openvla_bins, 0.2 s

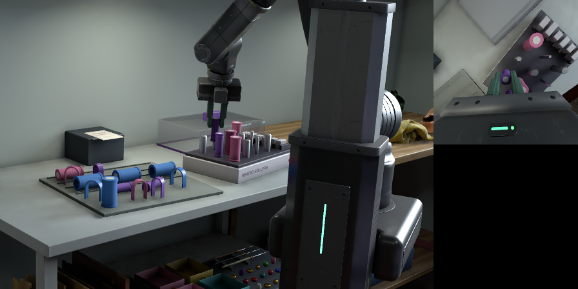R -3 -59 1912, -9 88 47, 99 2 14, 21. Base. Camera 514, 6 -97 -23

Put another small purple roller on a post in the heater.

127 140 131 130 127 128 1 128 128 128
